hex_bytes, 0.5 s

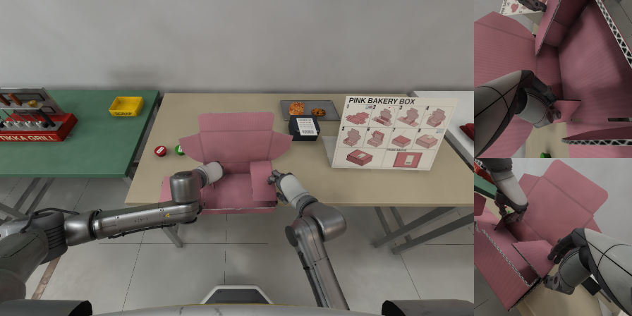R 138 638 361, -15 87 46, -38 -48 79, 33, tips 15 28 133, 25 77 135, 7 78 135, -11 44 69. L -105 674 439, -29 81 50, -85 2 -52, 0, tips 17 -42 134, 28 -55 134, 9 -55 134, -11 -47 60. Base. Head 0 52. Camera 731, 0 79 62, 100 0 0

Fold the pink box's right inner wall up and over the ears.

8017F38038317EE839B008008008007F87F47F77FA7ED7F7800800800800800800800800800FF28187FC8018008008007F68147F6800800800800800800800800
